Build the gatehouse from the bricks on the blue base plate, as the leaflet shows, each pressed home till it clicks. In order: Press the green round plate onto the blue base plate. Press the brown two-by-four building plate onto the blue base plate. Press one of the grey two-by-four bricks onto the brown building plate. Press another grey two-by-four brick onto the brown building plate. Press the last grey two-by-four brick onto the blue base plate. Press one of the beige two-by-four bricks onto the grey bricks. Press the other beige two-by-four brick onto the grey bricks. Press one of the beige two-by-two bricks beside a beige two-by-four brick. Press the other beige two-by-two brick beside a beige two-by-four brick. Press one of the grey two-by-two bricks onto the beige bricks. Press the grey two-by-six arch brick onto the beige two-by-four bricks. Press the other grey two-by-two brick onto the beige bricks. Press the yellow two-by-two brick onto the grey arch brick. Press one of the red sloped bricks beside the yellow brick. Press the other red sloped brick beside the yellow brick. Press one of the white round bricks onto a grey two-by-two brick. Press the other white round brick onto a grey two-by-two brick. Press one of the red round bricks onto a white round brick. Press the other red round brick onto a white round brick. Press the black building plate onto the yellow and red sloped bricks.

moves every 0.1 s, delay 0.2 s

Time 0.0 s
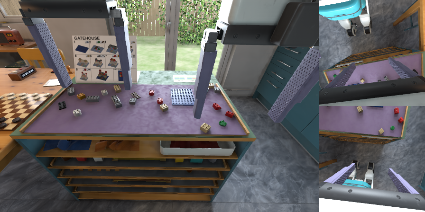C539 R536544296500600500600500493128e601511279 L467540316500600500400500506128e406506287 E504538

hold
B501500497
B505500489
B510500479
B514500468
L501500501 B518499458
R501500500 B522499449
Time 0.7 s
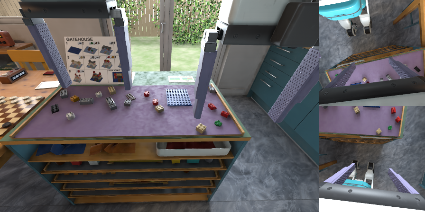C539 R536544296500600500600500493128e600511279 L467540316500600500400500506128e406506285 E504538

B526499441
B528498435
B530498430
R501500499 L502500500 B532498426
B533498423
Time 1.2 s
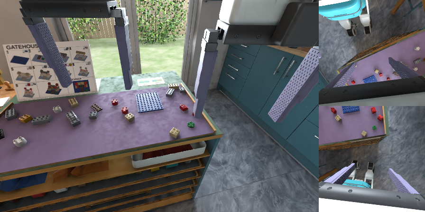C539 R537544296500600500600500493128e599511280 L467540316500600500400500506128e405506283 E504538

B534497422
B533497423
B532498425
B531498429
B529498434
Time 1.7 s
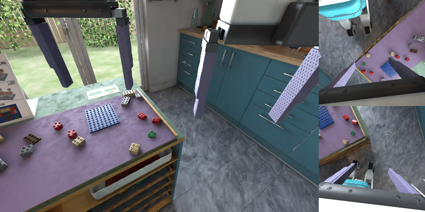C539 R537544296500600500600500493128e599511280 L468540316500600500400500506128e405506283 E504538

L500500500 B526498441
B522499448
L499500499 B518500457
B514500467
R499500500 B510500477
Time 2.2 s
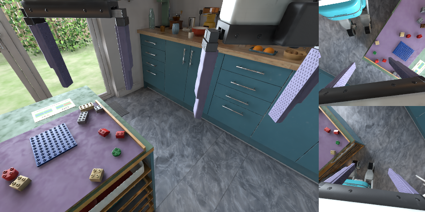C539 R537544296500600500600500493128e601511279 L468540316500600500400500506128e407506287 E504538

B506500487
R499500500 L498499499
hold
hold
hold
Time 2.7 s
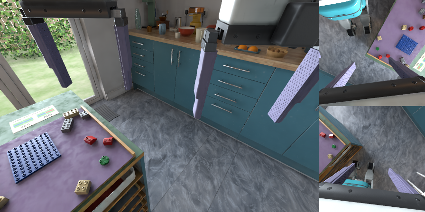C539 R536544296500600500600500493128e601511279 L467540315500600500400500506128e407506287 E504538

hold
R500498500 L500498500
R500492500e500492500 L500492500e500492500
R500483500e500483500 L500483500e500483500
R500478500e500478500 L500478500e500478500
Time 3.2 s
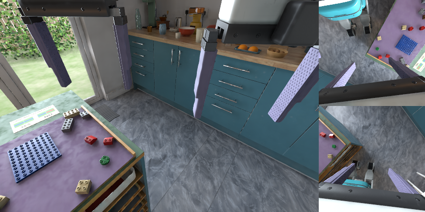C539 R536544296500600500600500493128e601511279 L467539315500600500400500506128e407506287 E504538

R500477500e500478500 L500477500e501478500
R500479500e500479500 L500480500e500480500
R500486500e501484500 L500486500e499484500
R500495500 L500494500
hold
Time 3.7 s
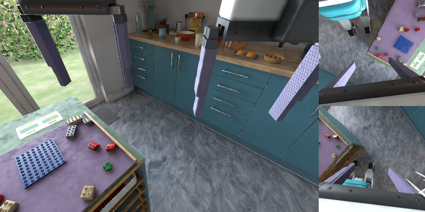C539 R536543296500600500600500493128e601511279 L467539315500600500400500506128e407506287 E504538

R500500500
hold
hold
B500500502
B500500513
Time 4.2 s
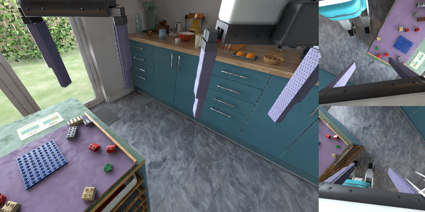C539 R536544296500600500600500493128e601511279 L467539315500600500400500506128e407506287 E504538

B500500529
L498500500 B500500540
B500500539
R499500500 B500500527
hold
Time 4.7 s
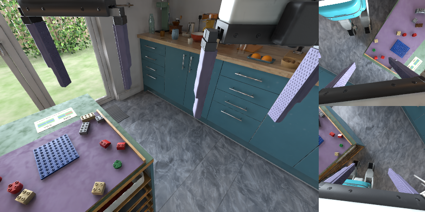C539 R536544296500600500600500493128e602511277 L467539315500600500400500506128e408506289 E504538

R502500500 L502500500
hold
hold
hold
hold
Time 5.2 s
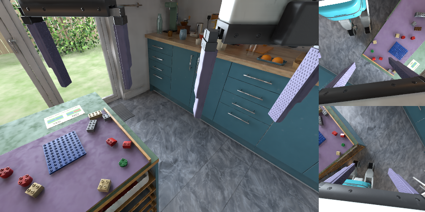C539 R536544296500600500600500493128e601511279 L467539315500600500400500506128e406506287 E504538

hold
E505500
E526502
E557504
E590506
E613507
E621507
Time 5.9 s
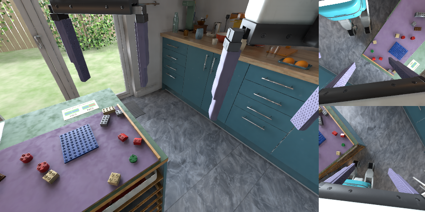C540 R546544291500600500598500479128e607511264 L480539320500600500402500521128e416506300 E512539

E611507
E584505
E549503
hold
hold
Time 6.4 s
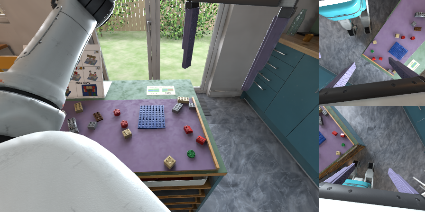C542 R573543257500600500571500429128e610510201 L533538317500600500429500571128e469505336 E545541

hold
hold
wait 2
R510500490e502498485 L500515500500496500460e493499501
R521500479e503494467 L501532501500491500460e486498502
R531500468e501491450 L502547501500484500460e485504505
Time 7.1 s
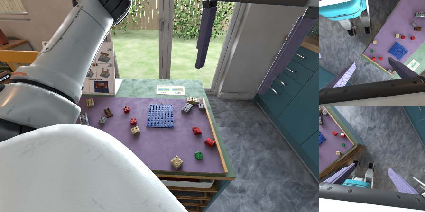C542 R575543253500600500567500426128e609510196 L538539315500600500432500573128e474505337 E548541

R538500461e497492441 L502557501500478500460e489513508
R541500459e494495443 L501562502500474500460e493519510
R538499462e492498451 L501563502500471500460e496521510
R529499472e492499466 L501563502500469499470e499524509
R519500482e494499480 L502562502500468499500e501527508
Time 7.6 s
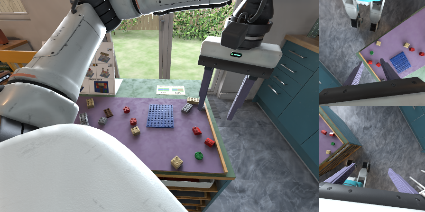C542 R594543234499600500567501426128e608507169 L538568316500600500409499542054e468509340 E548541

R509500491e496499491 L502562502500468500500e504526508
L502562502500470500500e504524506
L501561502500475499500e505522504
L501556501500479499500
L501542501500486499500
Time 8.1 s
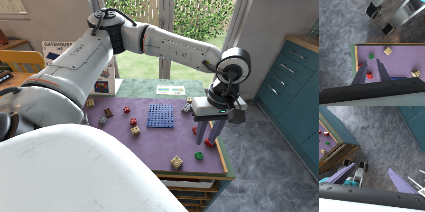C542 R601543227499600500567501426128e605507158 L539603317499600500401499484035e470523344 E548541

L501527501500493499500
L500513500500497500500
L500504500
hold
hold
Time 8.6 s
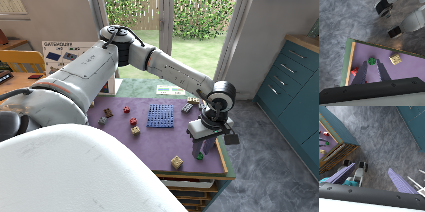C542 R601543227500600500567500426128e605507159 L540620317500600500406500466035e473531345 E548541

hold
L500503500
L500506500
L500506500
L500504501500500499500
L500503500
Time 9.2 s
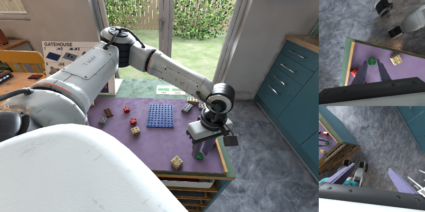C542 R601543227500600500567500426128e605507159 L539622318500600500406500466035e473532345 E548541

hold
hold
hold
L500500500500500500465
hold
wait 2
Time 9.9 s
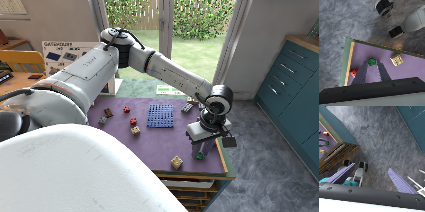C542 R601543227500600500567500426128e605507159 L539623318500600500406500466035e473533345 E548541

hold
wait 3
L499487502
L497475508500501500500
L491474525500505500500
L484481543500508501500
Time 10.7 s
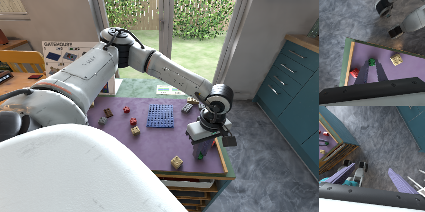C542 R601543227500600500567500426128e605507159 L539621318500600500406500466025e472532345 E548541

L481489554500509501500
L480495556500511500500e472500501
L481498556501512500500
L481499556501512500500
L480500556501511501500
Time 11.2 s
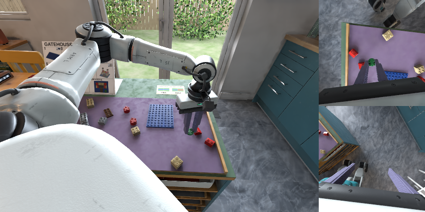C542 R601543227500600500567500426128e605507159 L531612341500600499402500481025e457530347 E548541

L480500556501510500500
L481502555501509500500
L482505551501507500500
L486510538e504502501
L491513524
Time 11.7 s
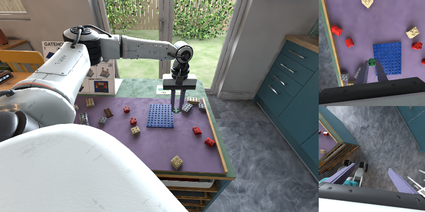C542 R601543227500600500567500426128e605507159 L520612372500600499400500501025e450533347 E548541

L497511511
L500509503
L501506500
L500504500
hold
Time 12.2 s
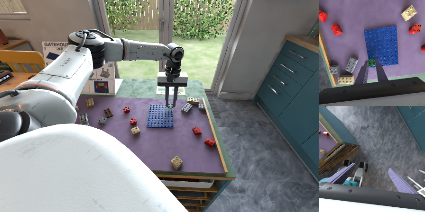C542 R601543227500600500567500426128e606507159 L516617384500600500400500504025e452535347 E548541

L500500500
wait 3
L499501501
L499503502
L499504501
L500503500
